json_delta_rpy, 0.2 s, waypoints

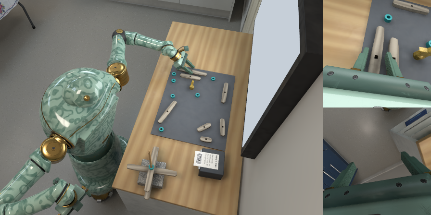R 338 -366 121, 0 0 -100, 9 100 0, 110. L 395 616 33, 74 17 -65, 21 -98 -1, 40. Base. Camera 770 -401 1239, -28 47 -84, 87 49 -1

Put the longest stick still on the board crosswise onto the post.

{"right": {"position": {"x": 0.0, "y": -0.2, "z": -0.4}, "rotation": {"roll": 0.0, "pitch": 0.1, "yaw": 0.0}}, "left": {"position": {"x": -0.9, "y": -1.1, "z": -8.0}, "rotation": {"roll": 0.1, "pitch": -0.1, "yaw": 0.0}}, "base": {"forward": -0.1, "left": 0.0, "turn_left": 0.0}}
